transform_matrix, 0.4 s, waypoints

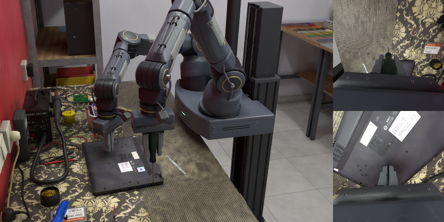R 493 196 49, 1 0 -100, 69 73 0, 4. L 397 509 194, 0 0 -100, 100 0 0, 26. Base. Camera 588 1452 747, -22 -89 -41, -97 23 1
right matrix: -0.728 0.686 0.007 0.493 0.686 0.728 -0.003 0.196 -0.007 0.003 -1.000 0.049; gripper: 0.004
left matrix: -0.004 1.000 -0.001 0.397 1.000 0.004 -0.003 0.509 -0.003 -0.001 -1.000 0.194; gripper: 0.026
base: 0.000 0.000 0.000

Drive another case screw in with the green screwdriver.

right matrix: -0.785 0.515 0.345 0.499 0.510 0.853 -0.112 0.199 -0.352 0.088 -0.932 0.068; gripper: 0.006
left matrix: -0.004 1.000 0.000 0.397 1.000 0.004 -0.003 0.509 -0.003 0.000 -1.000 0.195; gripper: 0.000
